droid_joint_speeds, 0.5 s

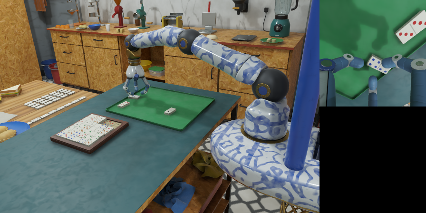R joints 10 65 3 37 -3 78 -20, 695 -104 31, -1 0 -100, 98 20 -1, 38, tips 0 -27 133, 23 14 133, -23 13 132. Torso joints 512. Base. Camera -110 892 546, 51 -75 -42, -84 -54 -5

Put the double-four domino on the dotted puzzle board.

[0.00, 0.01, -0.01, 0.09, -0.01, -0.11, 0.01, 0.78, 0.000, 0.009, 0.000, -0.009, -0.005, 0.000, 0.005, -0.002, 0.002, 0.000, 0.000, 0.000, 0.000]
